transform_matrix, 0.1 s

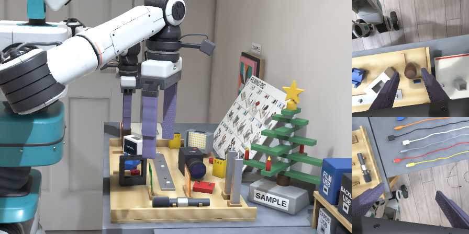R 330 -389 253, 0 0 -100, -42 -91 0, 128. L 335 304 109, 0 0 -100, 6 100 0, 55. Base. Camera 168 -1322 535, 20 95 -24, 98 -19 5
right matrix: 0.907 -0.422 -0.001 0.330 -0.422 -0.907 0.000 -0.389 0.000 0.001 -1.000 0.253; gripper: 0.128
left matrix: -0.998 0.059 -0.003 0.335 0.059 0.998 0.001 0.304 0.003 0.001 -1.000 0.109; gripper: 0.055
base: 0.000 0.000 0.000

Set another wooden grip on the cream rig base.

right matrix: 0.907 -0.422 -0.001 0.330 -0.422 -0.907 -0.001 -0.389 0.000 0.001 -1.000 0.253
left matrix: -0.998 0.059 0.002 0.335 0.059 0.998 -0.005 0.305 -0.003 -0.005 -1.000 0.085
